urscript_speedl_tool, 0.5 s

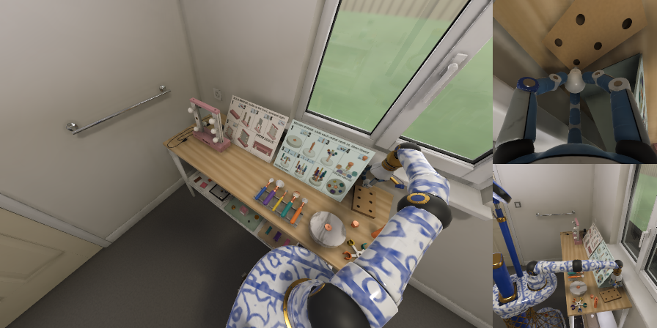R 627 707 476, 1 99 11, -99 0 14, 28, tips 0 -22 146, 19 11 146, -19 11 146. Base. Head 22 50. Camera 805, 0 76 64, 100 0 0

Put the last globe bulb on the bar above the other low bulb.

speedl(in_tool([-0.001, 0.001, -0.019, 0.00, 0.00, 0.00]), a=5)
rq_move(232)
set_thumb([0.000, 0.000, 0.000])
set_index([0.000, 0.000, 0.000])
set_middle([0.000, 0.000, 0.000])
set_base([0.000, 0.000, 0.000])
set_head([0.00, 0.00])
